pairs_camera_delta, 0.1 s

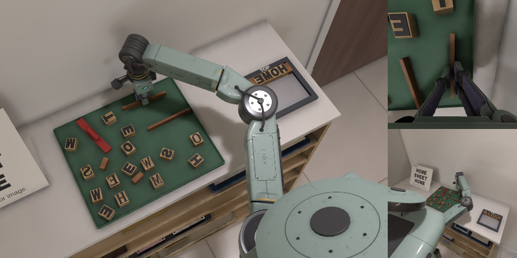R -160 -99 1391, 0 46 89, -41 -81 42, 7. Base. Camera 1226, -1 -45 -89

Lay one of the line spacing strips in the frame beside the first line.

position x=+0 y=-5 z=-9 grip=-7 | base forward=+0 left=+0 turn_left=+0.0
